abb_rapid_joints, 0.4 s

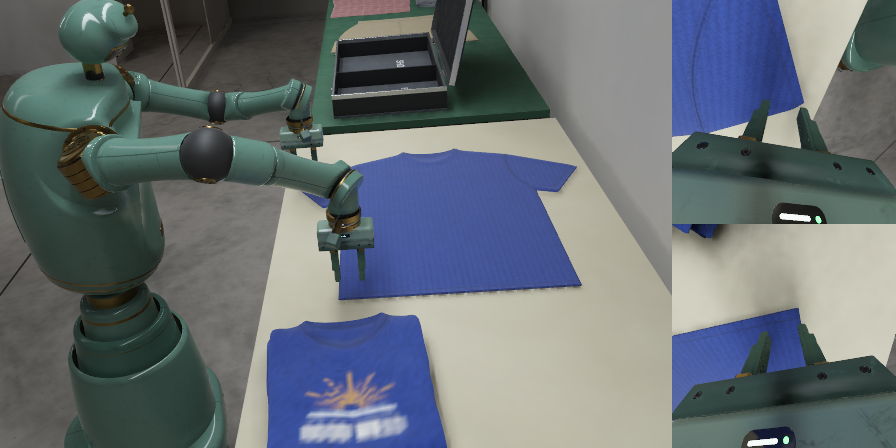R joints -56 135 38 87 130 -68 -30, 546 -358 52, 0 -1 -100, -97 23 0, 39. L joints 69 27 -56 89 110 -135 -4, 547 167 53, 0 1 -100, -97 22 0, 39. Torso joints 257. Base. Camera 343 -1523 864, 14 85 -50, 97 -21 -9
T_ROB_R: MoveAbsJ [-55.7,135.1,38.1,86.7,129.7,-68.0,-29.6], vmax, fine, tool0;
T_ROB_R: g_MoveTo 39.0;
T_ROB_L: MoveAbsJ [69.3,27.1,-55.7,89.2,110.2,-134.5,-3.8], vmax, fine, tool0;
T_ROB_L: g_MoveTo 39.0;
Set_torso [256.9];
Set_base [0.0,0.0,0.0];

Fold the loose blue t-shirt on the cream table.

T_ROB_R: MoveAbsJ [-55.9,135.0,38.0,86.7,129.4,-67.7,-29.7], vmax, fine, tool0;
T_ROB_L: MoveAbsJ [69.0,27.1,-55.7,89.3,109.8,-134.3,-3.8], vmax, fine, tool0;
Set_base [-0.1,-0.1,0.0];
